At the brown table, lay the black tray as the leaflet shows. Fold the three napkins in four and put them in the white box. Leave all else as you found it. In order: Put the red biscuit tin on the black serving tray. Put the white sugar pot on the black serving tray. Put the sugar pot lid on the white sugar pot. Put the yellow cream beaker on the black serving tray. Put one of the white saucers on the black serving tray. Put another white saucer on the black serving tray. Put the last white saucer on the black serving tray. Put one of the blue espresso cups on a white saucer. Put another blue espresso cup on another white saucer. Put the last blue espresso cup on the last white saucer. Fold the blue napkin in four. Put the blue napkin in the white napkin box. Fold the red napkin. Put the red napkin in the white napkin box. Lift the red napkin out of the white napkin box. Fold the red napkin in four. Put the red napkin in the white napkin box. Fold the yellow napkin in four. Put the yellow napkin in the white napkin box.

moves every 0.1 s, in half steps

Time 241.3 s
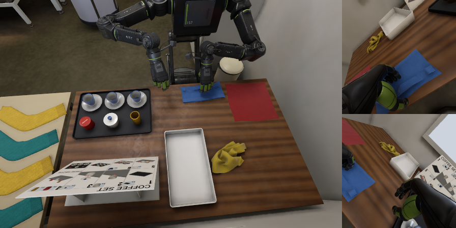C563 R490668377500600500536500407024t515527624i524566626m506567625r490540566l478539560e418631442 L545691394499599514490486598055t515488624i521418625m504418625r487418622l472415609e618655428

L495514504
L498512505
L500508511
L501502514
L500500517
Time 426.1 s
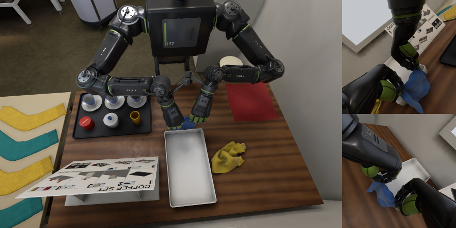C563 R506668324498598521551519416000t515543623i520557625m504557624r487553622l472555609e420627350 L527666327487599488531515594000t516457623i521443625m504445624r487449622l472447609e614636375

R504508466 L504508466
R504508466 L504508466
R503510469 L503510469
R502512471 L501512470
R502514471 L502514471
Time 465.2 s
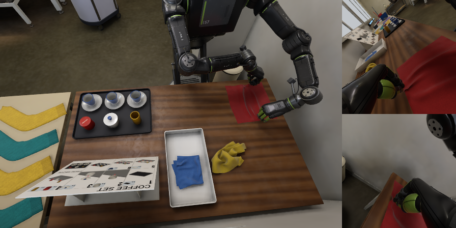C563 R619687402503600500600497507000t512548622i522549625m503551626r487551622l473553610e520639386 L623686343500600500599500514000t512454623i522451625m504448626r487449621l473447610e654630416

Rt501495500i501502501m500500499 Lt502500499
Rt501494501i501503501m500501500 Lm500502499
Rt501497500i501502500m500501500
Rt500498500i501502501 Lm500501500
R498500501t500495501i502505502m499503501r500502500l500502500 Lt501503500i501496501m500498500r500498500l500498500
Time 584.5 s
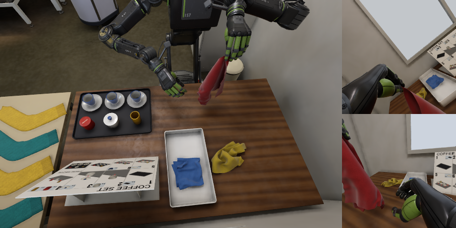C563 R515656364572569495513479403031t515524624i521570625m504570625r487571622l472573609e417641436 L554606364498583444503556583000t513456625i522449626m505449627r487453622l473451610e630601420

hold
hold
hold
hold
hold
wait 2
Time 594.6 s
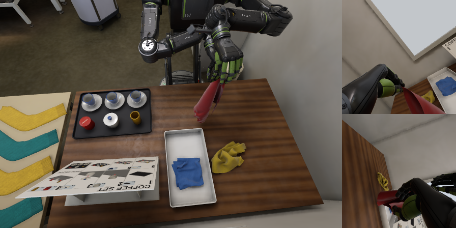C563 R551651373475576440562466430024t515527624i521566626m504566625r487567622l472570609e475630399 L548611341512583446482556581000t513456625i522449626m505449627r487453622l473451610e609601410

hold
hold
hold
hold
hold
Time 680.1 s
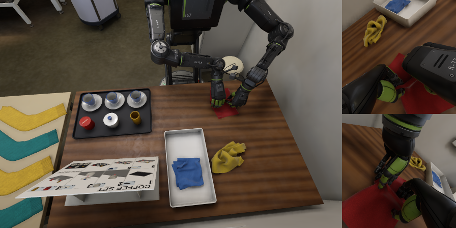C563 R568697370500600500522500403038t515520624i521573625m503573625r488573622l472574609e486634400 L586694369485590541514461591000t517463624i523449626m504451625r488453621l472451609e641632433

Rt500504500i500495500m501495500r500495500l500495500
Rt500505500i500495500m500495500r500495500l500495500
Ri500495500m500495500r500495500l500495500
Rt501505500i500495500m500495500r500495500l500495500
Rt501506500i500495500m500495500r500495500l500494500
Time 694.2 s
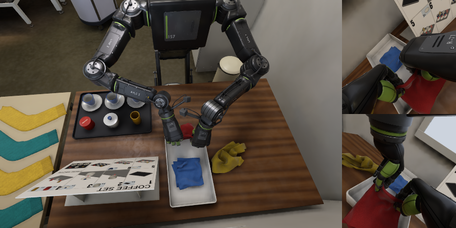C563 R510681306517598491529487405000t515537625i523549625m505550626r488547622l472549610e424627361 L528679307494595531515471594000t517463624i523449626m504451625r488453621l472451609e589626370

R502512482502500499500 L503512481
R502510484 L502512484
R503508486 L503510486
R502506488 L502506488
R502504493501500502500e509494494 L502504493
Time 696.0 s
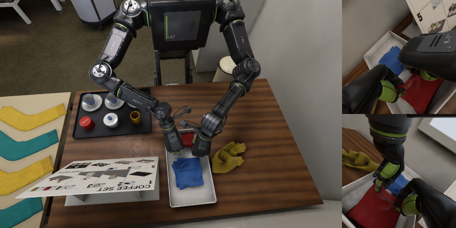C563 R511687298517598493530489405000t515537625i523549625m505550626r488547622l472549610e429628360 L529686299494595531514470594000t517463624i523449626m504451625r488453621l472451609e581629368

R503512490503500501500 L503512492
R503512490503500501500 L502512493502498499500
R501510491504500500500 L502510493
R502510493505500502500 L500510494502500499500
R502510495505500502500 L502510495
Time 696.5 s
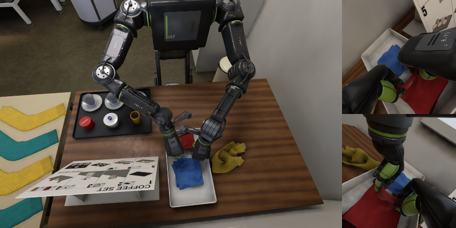C563 R511692294516599498531493405000t515537625i523549625m505550626r488547622l472549610e433629359 L529690295495594534513467594000t517463624i523449626m504451625r488453621l472451609e576629367

R502508495 L502508495503500501500
R500506496503500501500 L501506497
R501504497503500501500 L500504500
L500502500
R501498502
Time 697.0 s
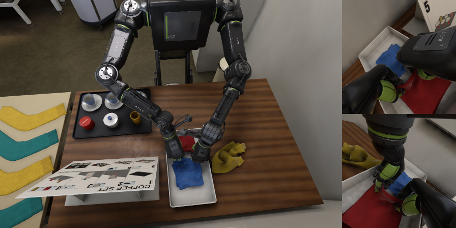C563 R512694293515599501531496405000t515537625i523549625m505550626r488547622l472549610e435629358 L529692294494594535513466593000t517463624i523449626m504451625r488453621l472451609e572630367

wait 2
R501498502
hold
R500496500t502518494i498493497m500496498r500503500l500503500 L503496501t500484494i497508496m500502498r500497500l500498500
Rt501508497i498501499m499502499r500507500l500505500 L503494501t499494498i498499499m500496500r500492500l499494500
R500494500t500498499i499510500m499510499r500510500l500510500 L501494502t498503500i499489501m500490500r500491500l500490500
R500494500t501500500i499508500m500507500l500507500 L501494502497500499500i500493499m500491500r500491500
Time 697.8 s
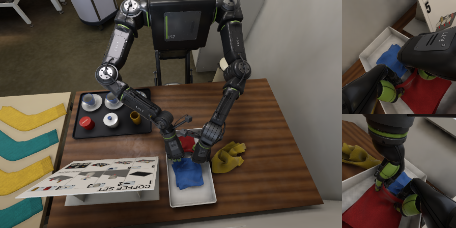C563 R512693292515599500531496405000t514538624i521552626m504554625r488553622l472554609e435629358 L529692294494594535513466593001t516462624i521445626m504446625r488446621l472445609e572629367

R500494500t501492500i499514498m500511500r500508500l500509500 L503494501t499510501i500490499m500489500r500491500l500491500
R502494499t500494500i500508499m500505500r500506500l500507500 L503494501498500501500t500506500i500495499m500494500r500493500l500493500
Rt500492500i500508500m500507500r500509500l500509500 L502494499498500501500t500506500i500494500m500494500r500492500l500492500
R500494500t500494500m500505500r500507500l500508500 L500496500496500501500t500505500i500495501m500495500r500493500l501492500
R500494500t500494500i500505501m500506500r500507500l500507500 L501494502t500506500i500495500m500495500r500494500l500493500
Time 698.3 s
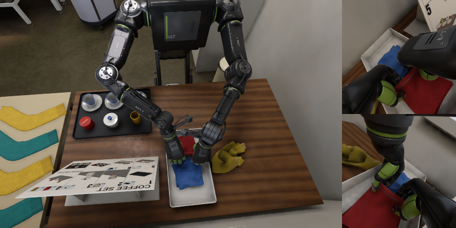C563 R512693292515599501531496405022t515528624i521566625m504566625r488566622l472568610e436629358 L530691293494594532514469594023t515472624i521434625m504434625r488434621l472432609e573629367

R500494500t500495500i500505500m500505500r500505500l500506500 Lt500506500i500495500m500495500r500495500l500494500
R500494500498500501500t500495500i500505500m500505500r500505500l500505500 L501494502498500501500t500505500i500495500m500495500r500495500l500495500
Rt500495500i500505500m500505500r500505500l501505500 L502494499t500505500i500495500m500495500r500495500l500495500
R500496500t500495500i500504500m500504500r500504500 L502496499497500499500i500496500
R502496499499500498500i500503500m500503500r500503500l500503500 L501496502t500503500i500497500m500497500r500497500l500497500
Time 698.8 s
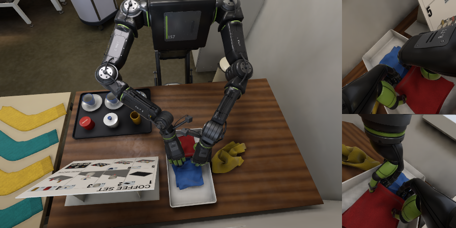C563 R511692291514599500530495405038t515521624i521573625m504574625r488574622l473576610e436628358 L530690292494595531514470594038t515480624i521426625m504426625r488426621l472424609e574629367

Rr500502500 L501496504
Le500490500
R499496503 L501496502
hold
hold
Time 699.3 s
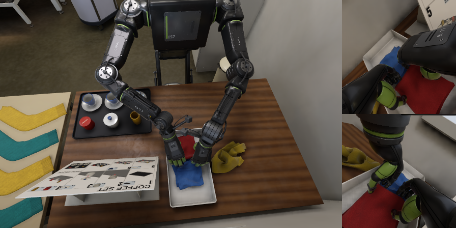C563 R511692291515599500530495405041t515519624i521575625m504575625r488576622l472578610e435628358 L530690292494595531513470595041t514481624i521425625m504424625r488424621l472422609e574628367

R501498502
hold
R503496501 L501496502498500501500
L501494502
R500492500498500501500 L503492501
R499488498 L504488499
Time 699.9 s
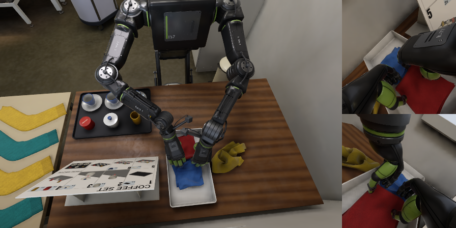C563 R512691290515599499531494405041t515519624i521575625m504575625r488576622l472578610e436628358 L530689292494595530513471595041t514481624i521425625m504424625r488424621l472422609e575628367

R500484496 L503484497498500501500
R500480496497500499500 L501480497
R501476497e502484495 L504474499498500501500
R500472500 L504470500498500501500
R501466502498500501500 L505466502498500501500
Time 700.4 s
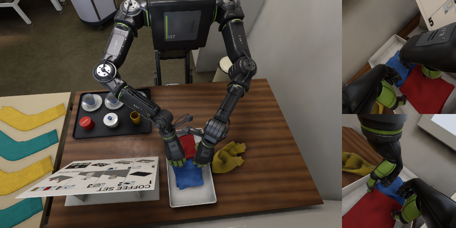C563 R511685289515599498530493405041t515519624i521575625m504575625r488576622l472578610e435625357 L531683290493596529514473595041t514481624i521425625m504424625r488424621l472422609e576625366

R501462504497500499500 L504462505498500501500
R503464507 L509462505497502499500
R503464507498498501500 L517464506497502499500m500501500r500501500l500501500
R504468509 L529470508496504500500
R505474513498498501500 L540476508496506500500t501499500m500499500
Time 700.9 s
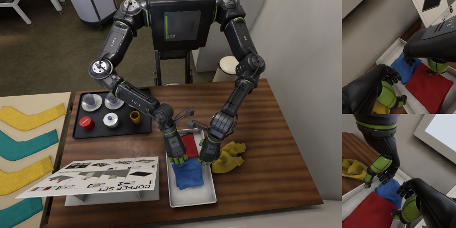C563 R512676290516599496531491405041t515519624i521575625m504575625r488576622l472578610e433621357 L536674291495597525516476596041t515481624i521425625m504425625r488425621l472423609e583622367

R509480518496496501500 L549482509496508500500i500501500m500501500
R512484519496494501500 L558484510494510500500i499500500m500500501r500501500l500501500
R513488523496494501500 L563488512493512498500t500494499i500503500m500502500
R514488525496494501500 L565490511493512498500t499500500i500499500m500501500r500501500l500502500
R511488523496494501500 L565490511494512500500t500494499i500503499m500502499
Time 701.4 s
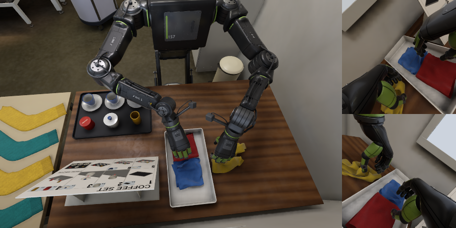C563 R516672295515599493536488408041t515519624i521575625m504575625r488576622l472578610e432620357 L552671293498598519525482595037t515478624i521426625m504426625r488426621l472424609e597622372

R511490523496496501500 L565492511492514501500t500502500i500499500m500501500r500501500e550496523
R517492526496494501500 L564494509491514499500t501495500i500503500m500502500e547498527
R522492528497492503500 L566496510491516499500t500502501i500501501r500502500l500501500
R526494528497490503500 L566500510490518502500t500496500i500502500r500501500
R534496532496488501500t500502500r500499500l500499500e515492494 L566504510489520504500t500502500i500501500r500501500
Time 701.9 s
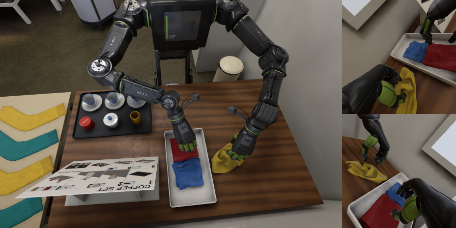C563 R520671301513599491542486410041t515519624i521575625m504575625r488576622l472578610e433619357 L569670295500599512538489592033t515476624i521428625m504428625r488428621l472426609e611623380

R539498534496488501500t501500500i500499500m500499500e523498493 L568506510487520505500
R543498537499486503500t500501500i500501500m501500500e521500494 L568508510487522505500t500501500r500501500l500501500
R543500537499486503500i500499500m500499500 L568510510487522505500t500501500m500501500
R543500537496486501500i500500501m500500501r500499500 L569512511487522505500m500499500r500501500
R544498536496486501500t500505500i500497500m500499500 L566508510488522507500t500495500i500502500m500501500
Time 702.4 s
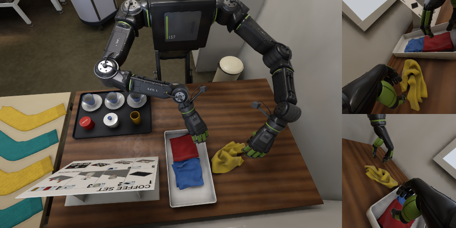C563 R534671312512599490555484418039t515520624i521575626m504575626r488574622l472577610e439619355 L590674297496600498558504581033t515477624i521429625m504428625r488429621l472426609e621628389

R543500537496486501500t501500500i500499500r500499500l500499500 L566508510490524506500t500501500i500499500m500499500r500501500l500501500
R543500537496486501500t500499500i500499500 L566508508490522506500t500495499i500503500m500502500
R543500537498486501500t500498500m500499500r500499500l500499500 L561508508490520506500t500501500i500499500m500499500
R543500537498486501500e533496496 L552506507490518506500t500495500i500503500m500501500
R539500534496486501500i500499500 L542504507493516505500t501489498i500505499m500503499
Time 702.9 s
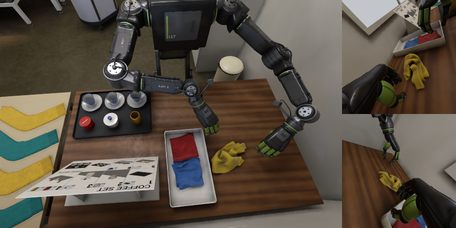C563 R546672321512599489566483427038t515521624i521573626m504573625r488573622l472576610e447620354 L607676298488599490572516568027t515472624i521431625m504429625r488430621l472427609e621631391

R533498528496488501500t500501500m500499500 L528502506494510502500t501485496i500508498m500505499
R525500525498490501500 L515500505496506501500t500506501i500498501m500501501
R517498517 Li500495501m500499501
R509498512500496500500
hold
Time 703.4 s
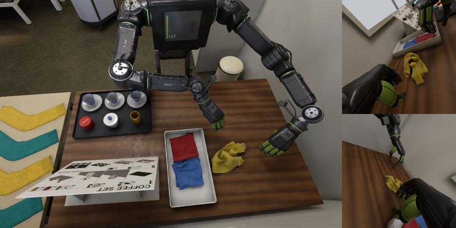C563 R552672326512599488571483431036t515521624i521572626m504572625r488573622l472576610e452620353 L610677299486598489574518564029t515475624i521431625m504431625r488430621l472427609e620630390

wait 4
R496498501
L494496502
hold
hold
hold
L493498503
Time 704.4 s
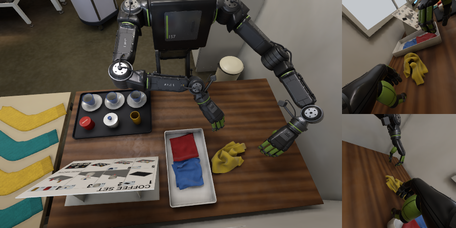C563 R552672326512599488571483432036t515521624i521572626m504572625r488573622l472576610e452620353 L610677299486598489574518565030t515476624i521430625m504431625r488430621l472427609e620630390

L485496500501498497500t500501500i500499500m500499500r500499500
L473496498501494497500
L461496494501492497500t500502500i500498500m500497500r500498500l501498500
L450496492501488497500m500498500e504498500
L440496489503486497500t500503500i500497500m500497500r500498500l500497500
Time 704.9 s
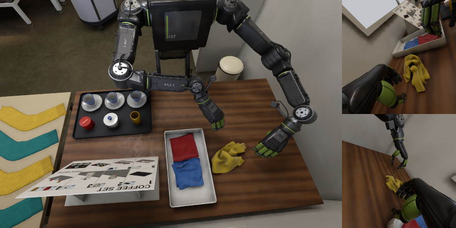C563 R552672326512599488571483432036t515521624i521572626m504572625r488573622l472576610e452620353 L602677297489599489570515569034t515477624i521429625m504428625r488428621l473426609e621631391

L438496490503486497500
L435494489501486497500t500503500i500498500m500498500r500497500l500498500
L435498489503486497500
L437500488503486497500t500502500i500498500m500498500l500498500
L442502490503488497500
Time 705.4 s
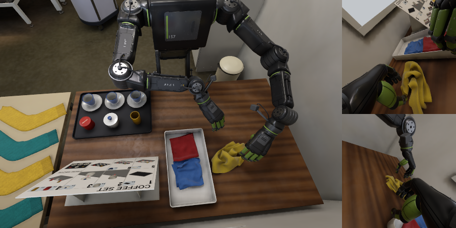C563 R552672326512599488571483432036t515521624i521572626m504572625r488573622l472576610e452620353 L585677293493599491561511579040t515481624i521426625m504426625r488425621l472423609e619630389

L448506493503490497500i500499500
L450510494503492497500
L455514496504492499500
L463516498504494499500
L471518498503496497500
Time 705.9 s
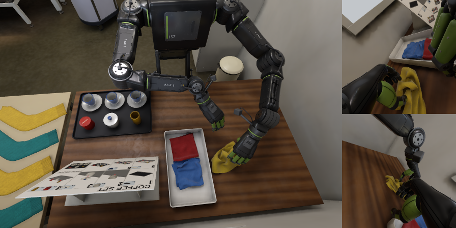C563 R552672326512599488571483432036t515521624i521572626m504572625r488573622l472576610e452620353 L573681291496600495554507584042t515481624i521425625m504424626r488424621l472422609e613631384

L480520499
L486522501500498500500e488506492
L492522501500498500500e491504495
L498520501
L499518503
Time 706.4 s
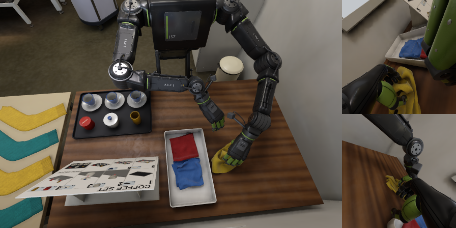C563 R552672326512599488571483432036t515521624i521572626m504572625r488573622l472576610e452620353 L570688291497600496553505585042t515481624i521425625m504424625r488424621l472422609e611633383

L496514501
L496508501
L499504503
L499500503
hold
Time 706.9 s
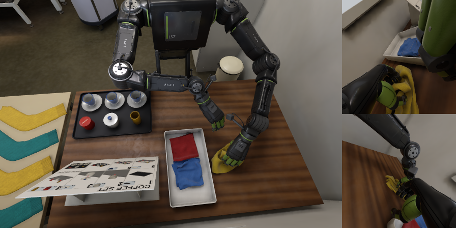C563 R552672326512599488571483432036t515521624i521572626m504572625r488573622l472576610e452620353 L570690291497600495553505585042t515481624i521425625m504424625r488424621l472422609e610634383

hold
Lt500495500i500505500m500505500r500504500l500504500
hold
Lt500495500i500505500m500505500r500505500l500504500
Lt500496500i500505500m500505500r500504500l500504500
Lt500496500i500505500m500505500r500504500l500505500
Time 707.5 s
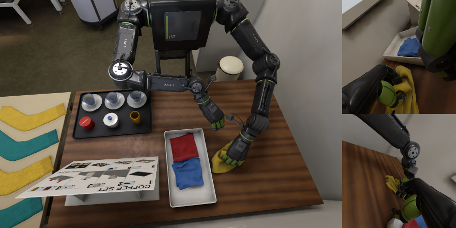C563 R552672326512599488571483432036t515521624i521572626m504572625r488573622l472576610e452620353 L570690291497600495553505585028t515475624i521432625m504432626r488431621l472428610e610634383

Lt500496500i500505500m500506500r500504500l500505500
Lt500496500i500505500m500506500r500504500l500505500
Lt500496500i500505500m500506500r500504500l500506500
Lt500496500i500505500m500506500r500504500l500506500
Lt500496500i500505500m500506500r500504500l501506500
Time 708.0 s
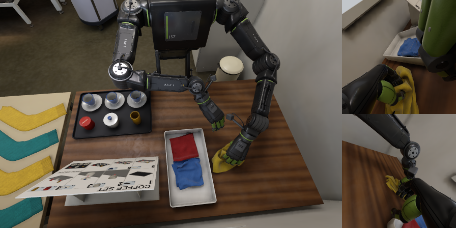C563 R552672326512599488571483432036t515521624i521572626m504572625r488573622l472576610e452620353 L570690291497600495553505585013t515469625i521440625m504441626r488437621l472437610e610634383

Lt500495500i500505500m500506500r500504500l501506500
Lt500495500i500505500m500506500r500504500l500506500
Lt500495500i500505500m500506500r500504500l500506500
Lt500495500i500506500m500506500r500504500l500506500
Lt500495500i500506500m500506500r500504500l500506500
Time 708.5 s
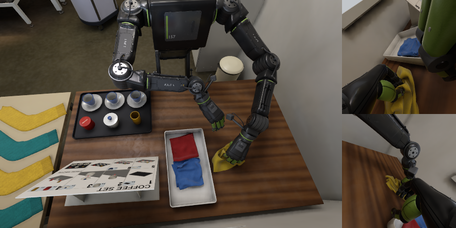C563 R552672326512599488571483432036t515521624i521572626m504572625r488573622l472576610e452620353 L570690291497600495553505585000t515463625i521446626m504449626r488443621l472446610e610634383

Lt500494499i500507498m500504499r500504500l500505499
Lt500493499r500505500
Lm500503498r500508500
Lt501485495i499508497m500504498
Lt502477491i498511495m501506497
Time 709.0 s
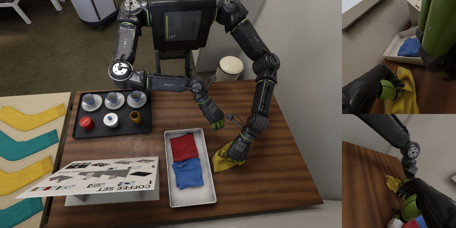C563 R552672326512599488571483432036t515521624i521572626m504572625r488573622l472576610e452620353 L570690291497600495553505585000t515463626i521450625m503453626r488452622l472451609e610634383

Lt503475490i498513495
Lm501506497
hold
hold
R494498502
R491498504499502498500
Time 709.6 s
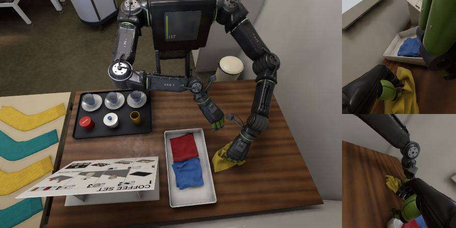C563 R551672326512599488571483432036t515521624i521572626m504572625r488573622l472576610e452620353 L570690291497600495553505585000t514462625i520450625m504453626r488453621l472451609e610634383

R485498506499504498500
R480500508502504499500
R473502508504504499500
R469502510503506497500 L497496503
R466500511503508497500 L499490503
